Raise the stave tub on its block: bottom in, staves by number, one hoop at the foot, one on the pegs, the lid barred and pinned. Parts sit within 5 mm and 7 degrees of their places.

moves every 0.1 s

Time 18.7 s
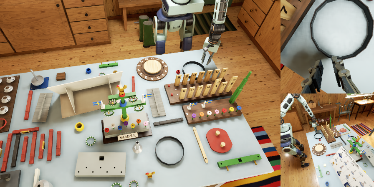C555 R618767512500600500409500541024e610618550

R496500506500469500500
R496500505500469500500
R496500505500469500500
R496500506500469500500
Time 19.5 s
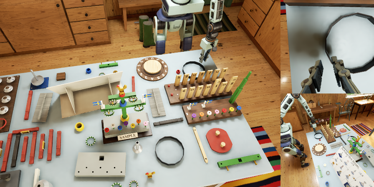C555 R614767517500600500413500450024e601616547

R498500503500485500500
hold
hold
R500505497
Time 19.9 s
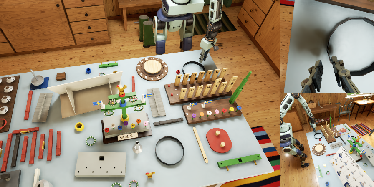C555 R614767518500600500421500439024e599616547

R499511494
R499518494
R500522495
R500520498
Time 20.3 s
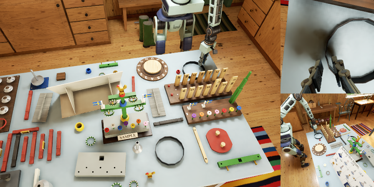C555 R614774515500600500421500439024e601622543

R500515499
R500508501
hold
hold
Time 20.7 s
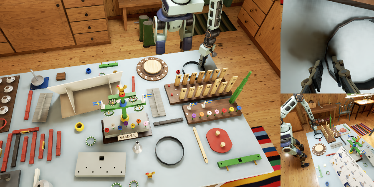C555 R614779515500600500421500439024e602625541

hold
R500500500500500500476
hold
hold
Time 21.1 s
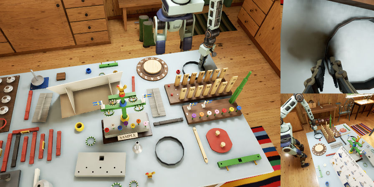C555 R614778515500600500421500439009e602625541

hold
hold
hold
hold
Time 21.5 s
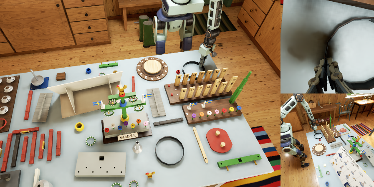C555 R614779515500600500421500439002e602625541

hold
R500494500
R500487500
R499474499500500500500
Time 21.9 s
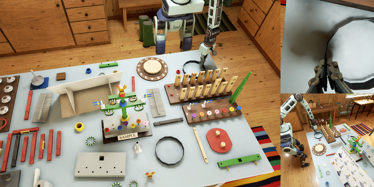C555 R614775515500600500421500439002e601623542

R497462499
R490450499500502500500
R480446500500504501500
R466452499500506501500
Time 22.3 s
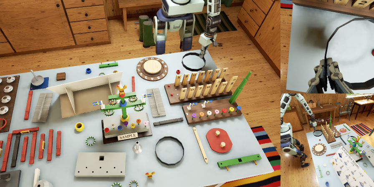C555 R608754515500600500418500442002e593608552

R453462498500509501500
R443477497500511500500
R438488497500512500500
R436496498500512501500
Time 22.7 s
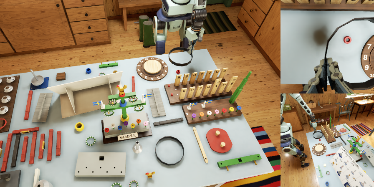C555 R583745514501600500410501457002e578600559

R435499498500512502500
R437501498500512501500
R438505497500512501500
R445516498500510501500
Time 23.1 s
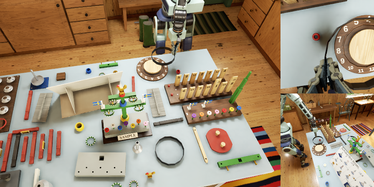C555 R556747513502600501404502474002e564601559

R456527499500508501500
R471534499500506502500
R485535499
R495528500499501501500
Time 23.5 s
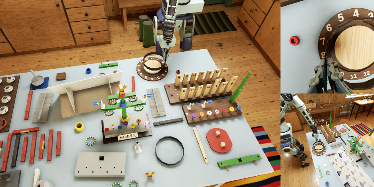C555 R545762513501600501402501480002e555611550

R498516499499501501500
R499506500
hold
hold
hold
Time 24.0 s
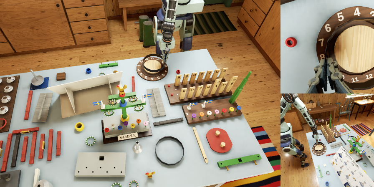C555 R544764512501600500402501481002e554614547

R500503500
R500507500
R499511500
R499513500
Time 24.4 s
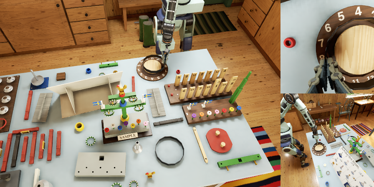C555 R544767512501600501402501481002e553617546

R499514500
R500513499
R500510500
R500506500
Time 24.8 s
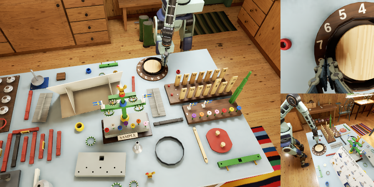C555 R544773512501600501402501481002e552621542

R500502500
R500501500500500500510
R500500500500500500506
hold
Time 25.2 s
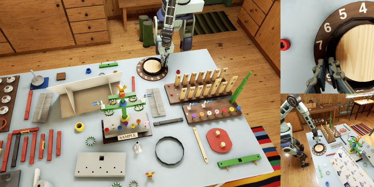C555 R544774512501600500402501481012e552622542

hold
hold
hold
R502498501499500506500
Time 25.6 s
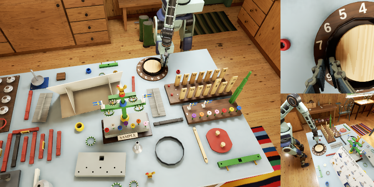C555 R544774512500600500402500481012e552622542

R503495501498500512500
R505492500498500514500
R503493500498500513500
R501496500498500508500
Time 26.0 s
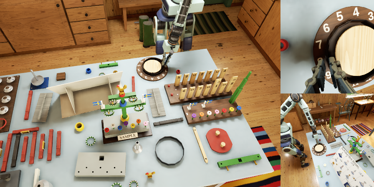C555 R545771513481598497404481481012e574620540

hold
R496500500
R494500499
R493500499
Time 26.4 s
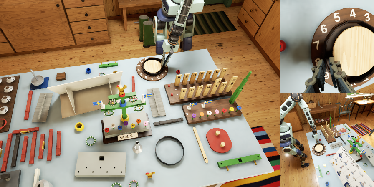C555 R544771512480598496404480482012e577620540

R494500499
R496500499
hold
hold
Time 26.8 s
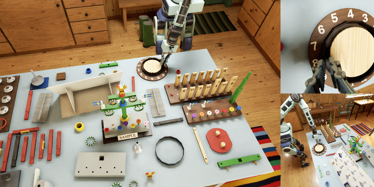C555 R542771512480598496404480482012e575620540

R500500500
hold
R500496500
R500489500
R503476497500502500500
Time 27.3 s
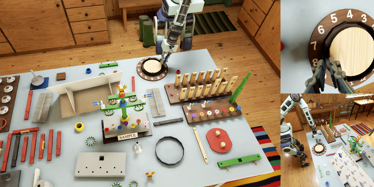C555 R542769512480598496404480482012e575618541

R507462494500504500500
R515455488500508499500
R526455480499515499500
R536461472499520498514
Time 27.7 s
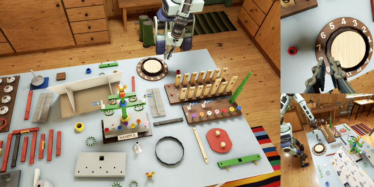C555 R549751507481598498402481495012e581608551

R543472466498524497500
R546480463498527497500
R547485462498527497500
R548487462498527497500
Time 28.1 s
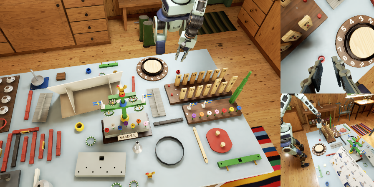C555 R568740491485599501407486533026e593609551

R548487462497527496500
R547487462497527496500
R547486462497527497500
R548486462497528497500
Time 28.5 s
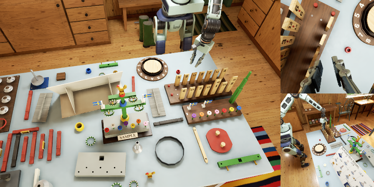C555 R589734474491600503427491568026e603618546

R547486462497528496500
R547487462497527496500
R546487462497527496500
R542492466497524497500
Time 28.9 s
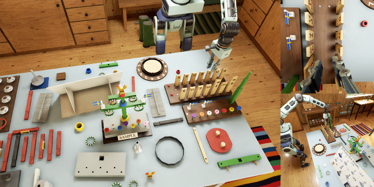C555 R610728458497600503461496592026e608632540

R533500472497519497500
R521509481498513498500
R509514490498507499500
R503513496
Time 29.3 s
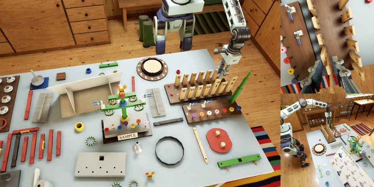C555 R620731450499600501481499598026e609644534

R501505499499500499500
R500501500
hold
hold
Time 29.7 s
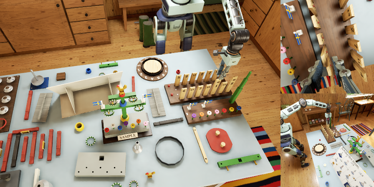C555 R621733449500600500481500598026e609644534

R500504498
R499509496
R499517495
R499521495
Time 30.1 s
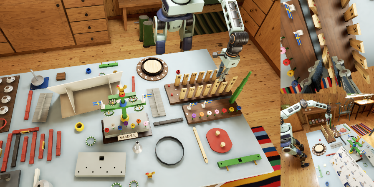C555 R620737448500600500481500598026e609648533

R500518497
R500512499
R500506500
hold
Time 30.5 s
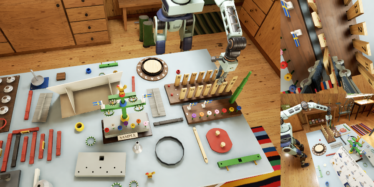C555 R620743447500600500481500598026e608652532

hold
R500500500500500499474
hold
hold
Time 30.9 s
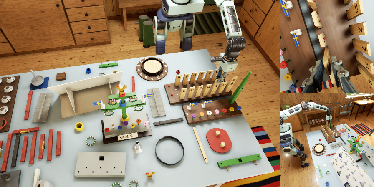C555 R620743447500600500481500598015e608651532

hold
hold
hold
hold
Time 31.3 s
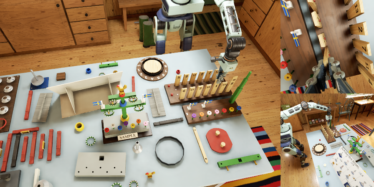C555 R620743447500600500481500598009e608651532

hold
R500493500
R500484500
R500469500
